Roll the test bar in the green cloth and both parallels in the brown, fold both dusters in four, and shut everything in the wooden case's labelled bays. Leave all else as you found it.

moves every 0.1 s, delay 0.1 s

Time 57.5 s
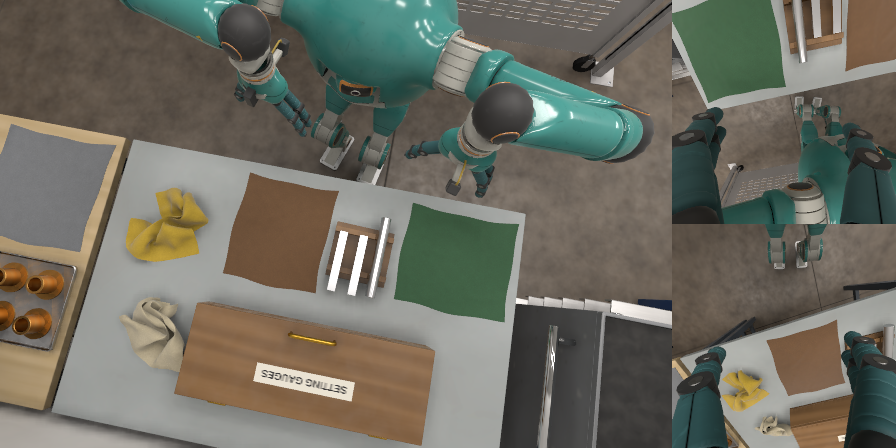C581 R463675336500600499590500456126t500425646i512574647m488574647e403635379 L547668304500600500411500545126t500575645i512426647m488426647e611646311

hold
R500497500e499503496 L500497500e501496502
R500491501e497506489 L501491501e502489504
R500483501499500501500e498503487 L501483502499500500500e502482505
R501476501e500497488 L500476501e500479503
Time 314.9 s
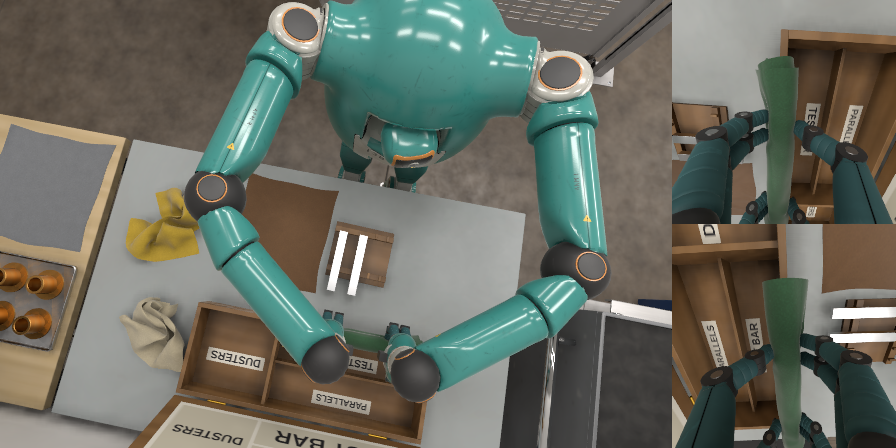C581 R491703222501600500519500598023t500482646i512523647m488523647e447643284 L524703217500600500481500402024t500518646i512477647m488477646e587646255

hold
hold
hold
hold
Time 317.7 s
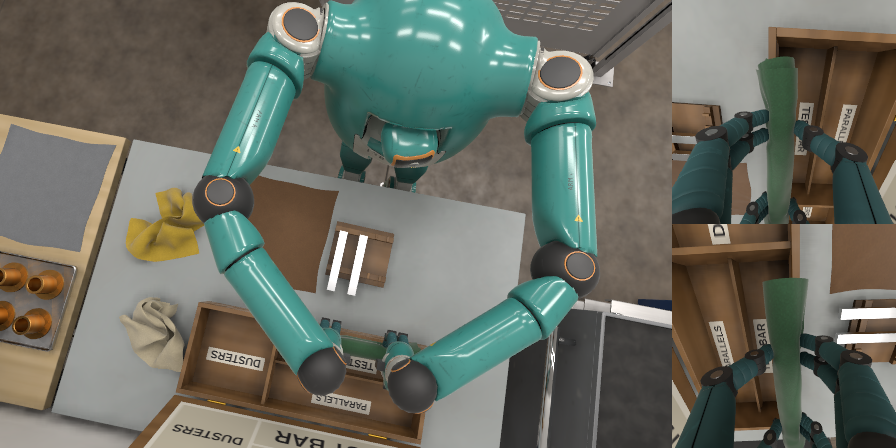C581 R489704217501600500519500598023t500482646i512523647m488523647e450644283 L523703212500600501481501402024t500518646i512477647m488477646e584647256

R495504483 L495503483
R496508485 L496507485
R496513487 L497512487
R497517491 L498516492
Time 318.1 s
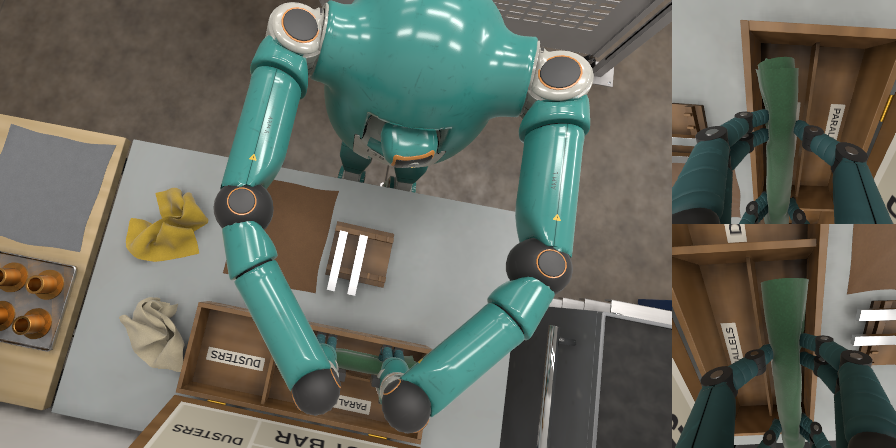C581 R487707210501600500519500598023t500482646i512523647m488523647e457647280 L521706205500600501481501402024t500518646i512477647m488477646e575649257

R499518496 L499517496
R500516499 L500516498
R500513500 L500513500
R500510500 L500509500
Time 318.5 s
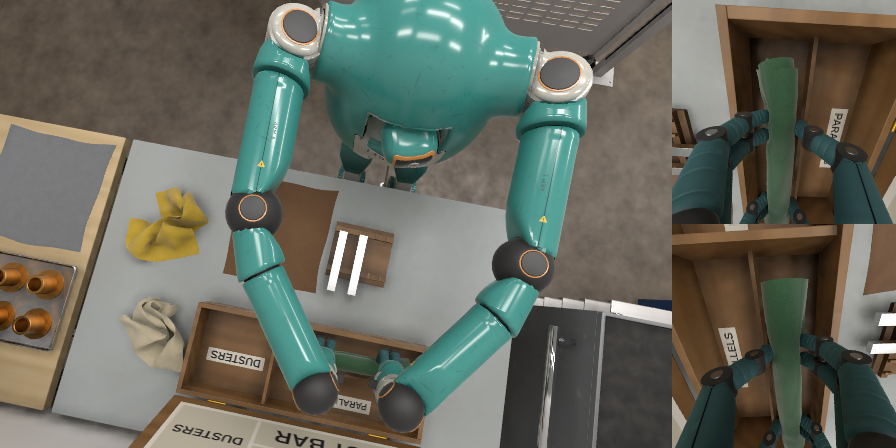C581 R487714209501600500519500598023t500482646i512523647m488523647e460652279 L520714203500600501481501402024t500518646i512477647m488477646e571653257

R500507500 L500506500
L500503501
hold
hold
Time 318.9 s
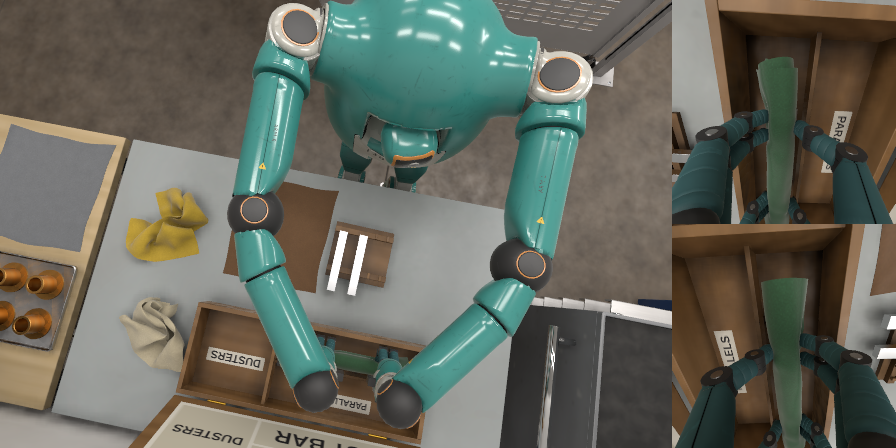C581 R487717208501600500519500598023t500482646i512523647m488523647e461654279 L520717203500600501481501402024t500518646i512477647m488477646e571655257

hold
hold
hold
R500500501 L500499500
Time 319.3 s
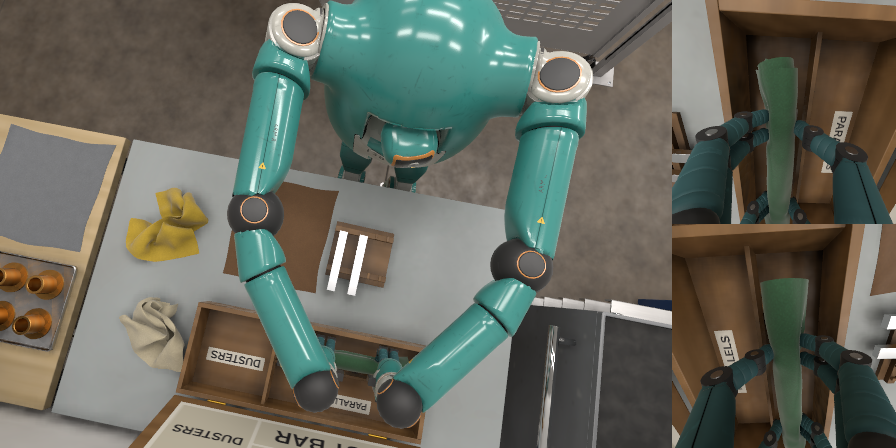C581 R487717208501600500519500598023t500482646i512523647m488523647e461654279 L520717203500600501481501402024t500518646i512477647m488477646e571655257

R500501501 L500501500
R500503501 L500503500
R500504500 L500503501
R500504500 L500503501
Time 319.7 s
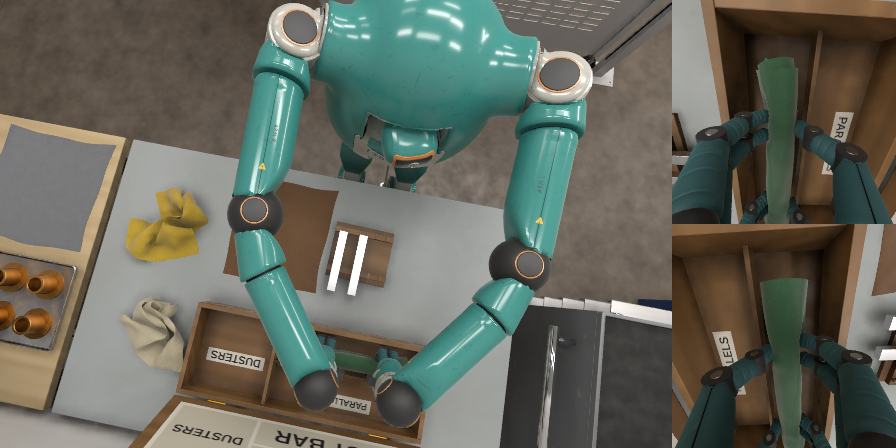C581 R487718209501600500519500598023t500482646i512523647m488523647e460655279 L520718203500600501481501402024t500518646i512477647m488477646e571656258

R500504501 L500504501
R500504501 L500504501
R500505500 L500504500
R500504500 L500504500
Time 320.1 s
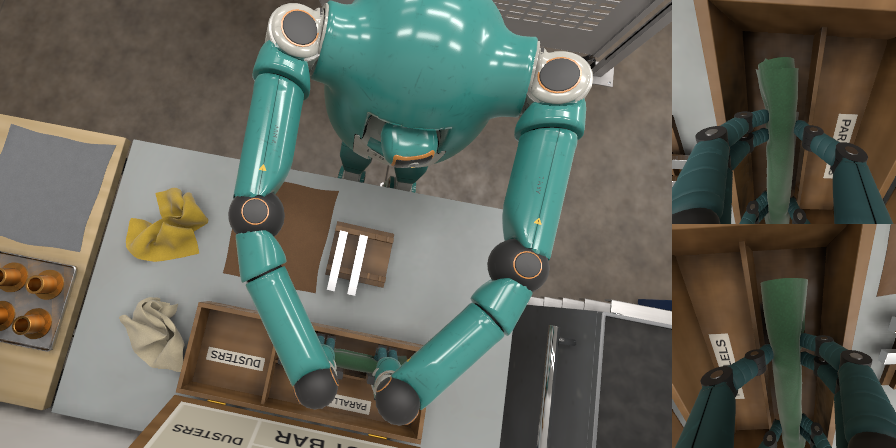C581 R487721209501600500519500598023t500482646i512523647m488523647e461656279 L520720203500600501481501402024t500518646i512477647m488477646e570657258

R500504500 L500505501
R500504501 L500504501
R500505501 L500504501
R500505500 L500504500
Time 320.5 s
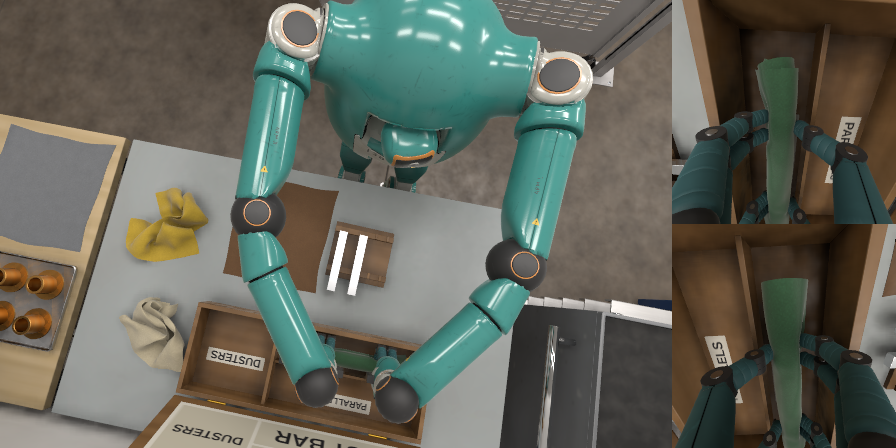C581 R487723209501600500519500598023t500482646i512523647m488523647e461657279 L520723203500600501481501402024t500518646i512477647m488477646e570658258

R500505500 L500505500
R500504500500500499500 L500504500
R500503500 L500503501
R500502500 L500502501
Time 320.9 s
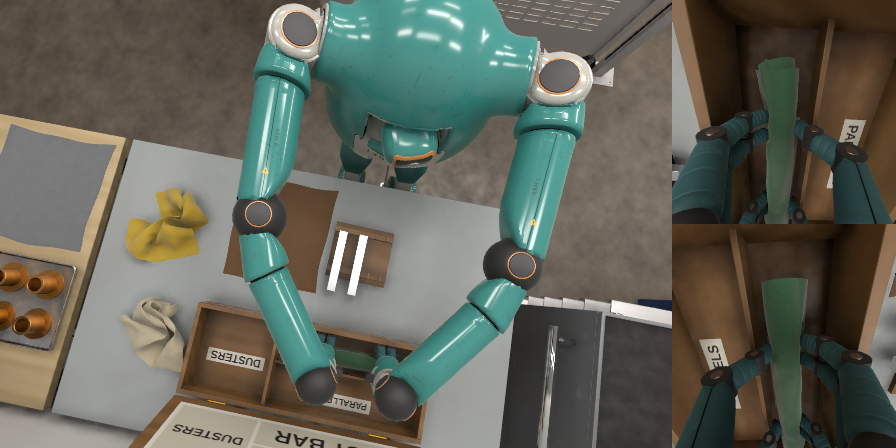C581 R487726208501600500519500598023t500482646i512523647m488523647e461659279 L520725203500600501481501402024t500518646i512477647m488477646e570660258

hold
L500500500500501500500
R500499501 L500499500
hold
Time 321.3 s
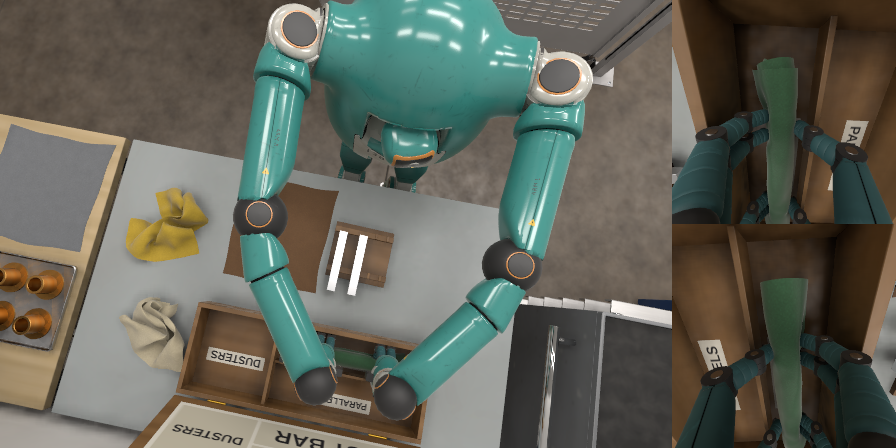C581 R487727208501600500519500598023t500482646i512523647m488523647e462660279 L520726203500600501480501402024t500518646i512477647m488477646e569660258

hold
hold
hold
hold
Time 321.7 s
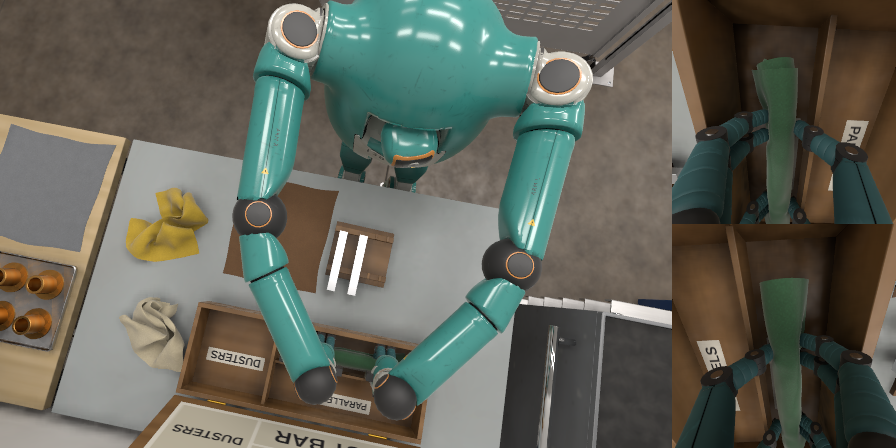C581 R487727209501600500519500598023t500482646i512523647m488523647e461660279 L520726203500600501480501402024t500518646i512477647m488477646e569661258

hold
hold
hold
hold
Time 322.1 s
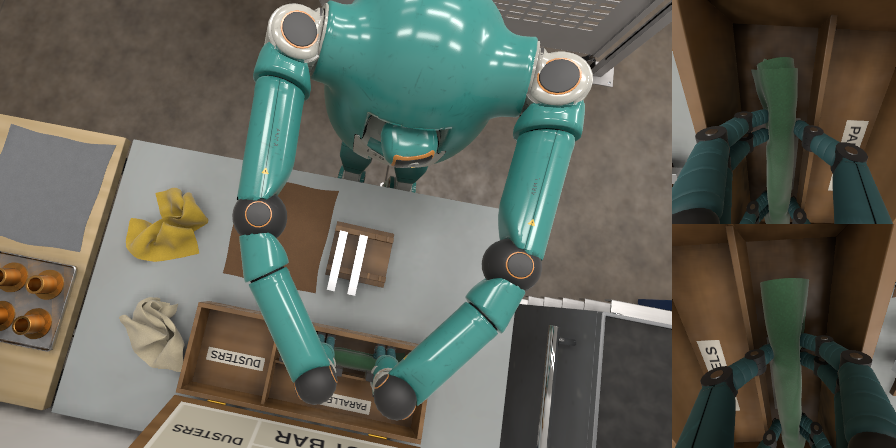C581 R487727209501600500519500598023t500482646i512523647m488523647e461660279 L520726203500600501480501402024t500518646i512477647m488477646e569661258

hold
hold
hold
hold
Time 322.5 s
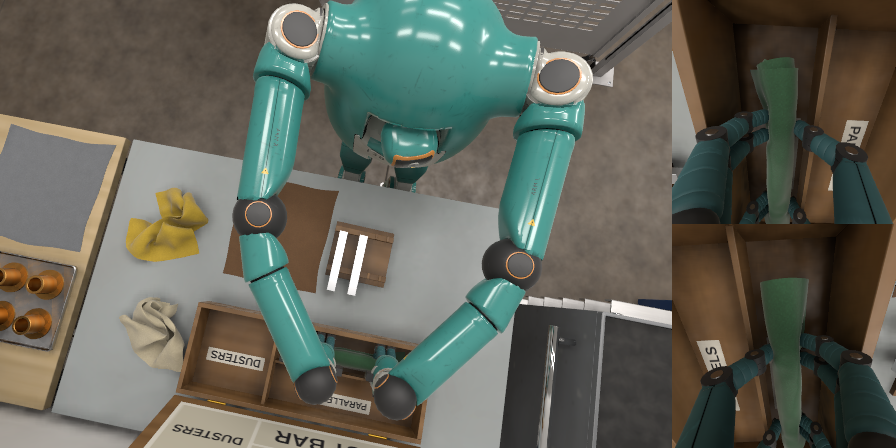C581 R487727209501600500519500598023t500482646i512523647m488523647e461660279 L520726203500600501480501402024t500518646i512477647m488477646e569661258

hold
hold
hold
hold
